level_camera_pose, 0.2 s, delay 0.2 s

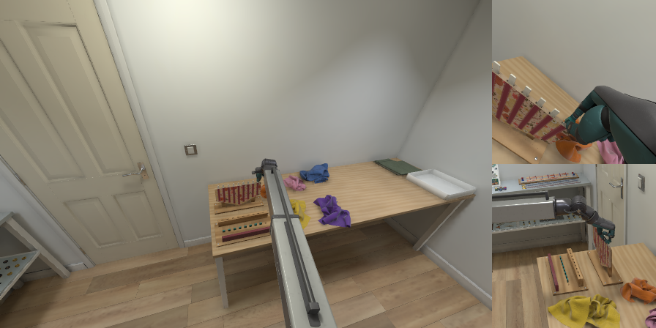R 86 672 908, -1 100 7, -24 -7 97, 0, tips 16 45 121, 16 61 122, 7 33 71, -8 29 65, -17 31 57. Base. Camera 1694, 0 51 86, 100 0 0
R521668477499600507476493597000t500500500i500500500m500500500r500500500l500500500 B500500500

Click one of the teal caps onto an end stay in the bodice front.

R521670477t506535479i507464483m500499500r500500499l501500500
